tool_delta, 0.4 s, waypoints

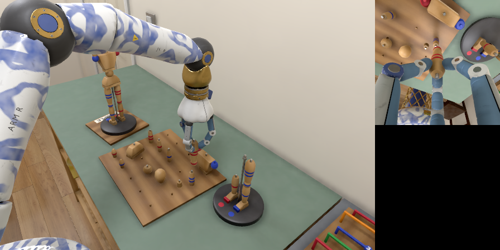R 15 460 582, -3 100 -4, 58 -2 -81, 18, tips 0 -18 145, 14 8 146, -15 8 146. Base. Camera 624, 0 56 83, 100 1 0

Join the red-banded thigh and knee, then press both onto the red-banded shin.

R545591472500500500485t500520489i475486483m526486482 B500500500
